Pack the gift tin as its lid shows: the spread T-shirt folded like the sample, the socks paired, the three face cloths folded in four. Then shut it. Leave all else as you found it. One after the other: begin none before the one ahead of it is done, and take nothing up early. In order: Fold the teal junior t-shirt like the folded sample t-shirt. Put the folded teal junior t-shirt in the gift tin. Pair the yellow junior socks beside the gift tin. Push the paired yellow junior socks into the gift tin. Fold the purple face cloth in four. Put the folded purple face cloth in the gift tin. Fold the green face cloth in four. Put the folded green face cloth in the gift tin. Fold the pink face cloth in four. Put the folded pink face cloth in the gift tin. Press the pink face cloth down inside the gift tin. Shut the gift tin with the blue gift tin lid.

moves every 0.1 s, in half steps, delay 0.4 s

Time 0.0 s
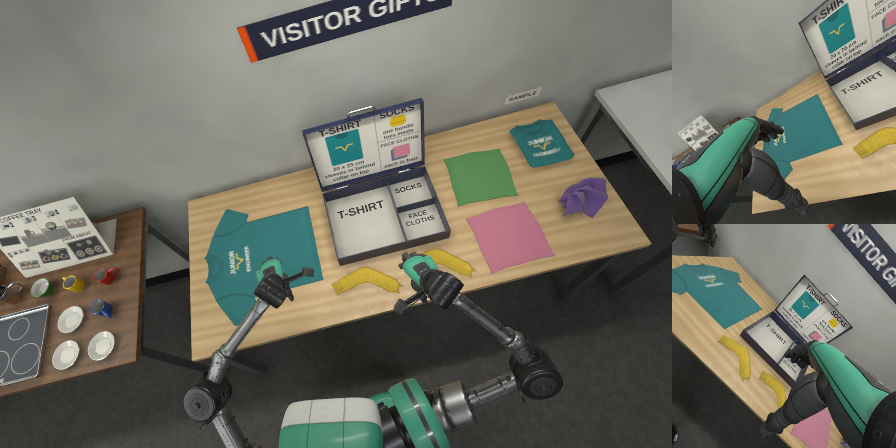C560 R510751342500600499458500591096t515488623i521606624m504606625r487607622l472604602e577754283 L416758350500600500542500409096t515512623i521394624m504394625r487393622l472396602e375747271

hold
B502502499
B506506497
L497500500 B511511494
R493500502 B517516491
B523522489
B528527486
B532531484
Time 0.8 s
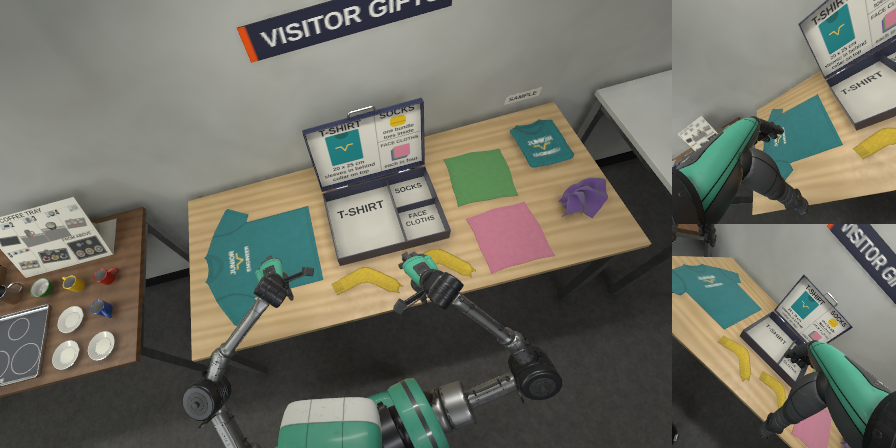C560 R509751342499600500458500591096t515488623i521606624m504606625r487607622l472604602e574754284 L414758352500600500541500409096t515512623i521394624m504394625r487393622l472396602e372747273

B536534482
B539536480
B541538479
B542540479
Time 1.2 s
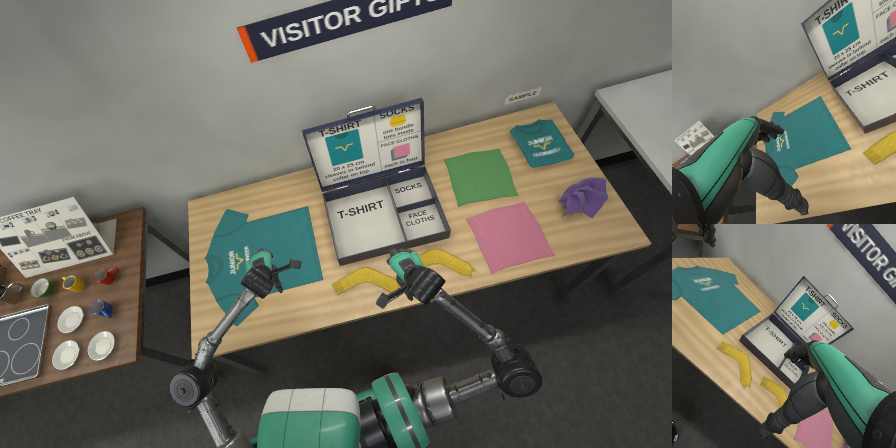C560 R499751347500600500462500592096t515488623i521606624m504606625r487607622l472604602e562754285 L404758360500600500538500407096t515512623i521394624m504394625r487393622l472396602e360747282

B543541479
B543540479
B541538479
B538536480
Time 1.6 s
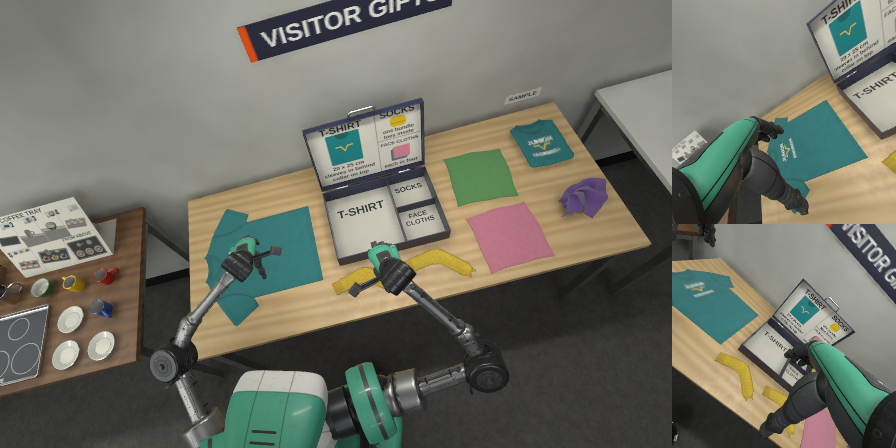C560 R484751354500600500468500595096t515488623i521606624m504606625r487607622l472604602e544754288 L391758372500600500532500405096t515512623i521394624m504394625r487393622l472396602e342747297

B535534482
B532530484
B527526487
B522521489
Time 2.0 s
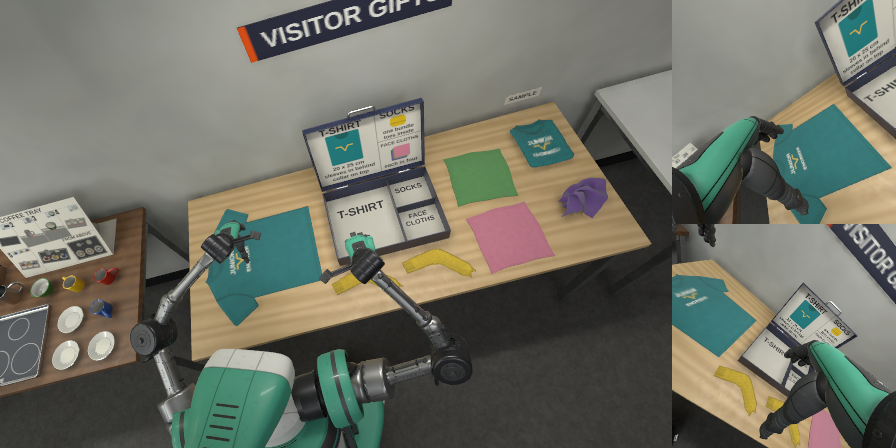C560 R470751362500600499473500596096t515488623i521606624m504606625r487607622l472604602e526754293 L378758386500600500526499404096t515512623i521394624m504394625r487393622l472396602e325747314

B516516492
B511510494
hold
hold
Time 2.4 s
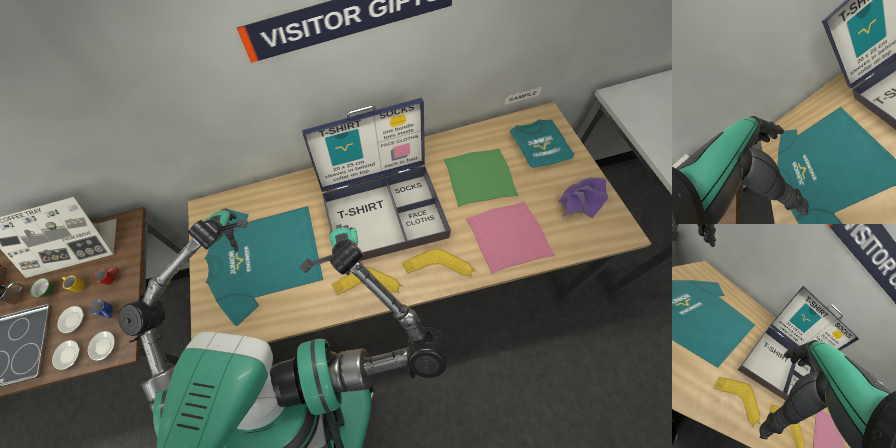C560 R460751368500600499477501597096t515488623i521606624m504606625r487607622l472604602e513754296 L369758396500600499522499403096t515512623i521394624m504394625r487393622l472396602e313747326

hold
hold
hold
hold
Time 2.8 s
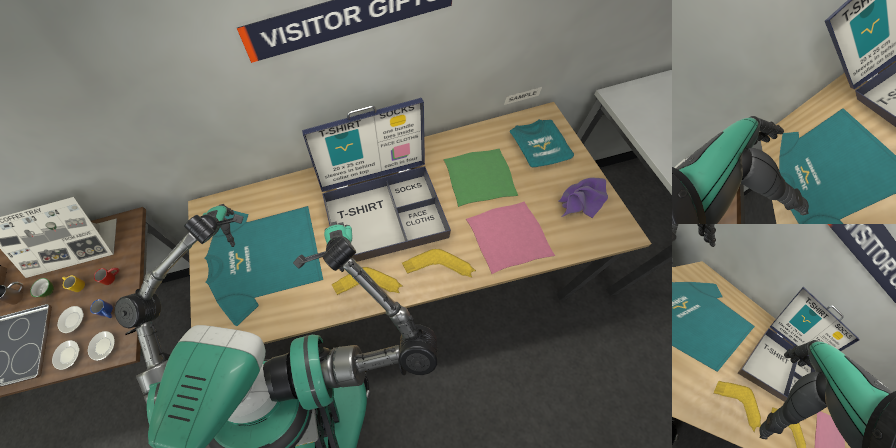C560 R458751369500600499478500598096t515488623i521606624m504606625r487607622l472604602e511754297 L368758398500600500521499402096t515512623i521394624m504394625r487393622l472396602e311747329

hold
hold
hold
R502502501
